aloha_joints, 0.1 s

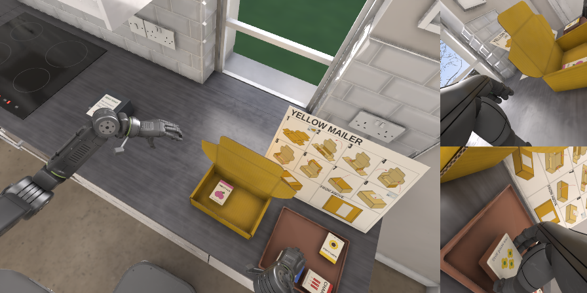R joints 1 72 -32 120 15 -67 56, 417 -402 31, -5 -33 -94, 99 -15 0, 50, tips 14 9 105, 17 71 105, 3 72 105, -11 67 102, -23 67 92. L joints 29 26 -21 96 63 -63 -31, 574 110 135, 21 -28 -94, -56 75 -34, 81, tips 13 10 103, 18 -88 105, 4 -89 105, -10 -90 102, -24 -88 85. Torso joints 851. Base. Camera 263 -199 844, 47 17 -87, 43 -90 5
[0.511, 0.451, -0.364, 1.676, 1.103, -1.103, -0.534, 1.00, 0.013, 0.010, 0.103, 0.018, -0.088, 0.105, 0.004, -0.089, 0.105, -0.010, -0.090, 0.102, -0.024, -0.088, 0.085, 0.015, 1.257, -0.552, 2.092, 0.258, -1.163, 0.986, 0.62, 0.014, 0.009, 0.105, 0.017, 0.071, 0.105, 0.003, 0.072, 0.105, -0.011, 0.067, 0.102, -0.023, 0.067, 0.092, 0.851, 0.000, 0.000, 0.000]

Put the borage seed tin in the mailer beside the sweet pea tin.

[0.510, 0.452, -0.364, 1.679, 1.103, -1.103, -0.533, 1.00, 0.013, 0.011, 0.103, 0.018, -0.089, 0.104, 0.004, -0.090, 0.105, -0.010, -0.090, 0.102, -0.024, -0.089, 0.086, 0.029, 1.401, -0.481, 2.212, 0.397, -1.191, 0.984, 0.44, 0.014, 0.030, 0.101, 0.017, 0.059, 0.104, 0.003, 0.064, 0.104, -0.011, 0.064, 0.102, -0.023, 0.067, 0.092, 0.851, 0.000, 0.000, 0.000]
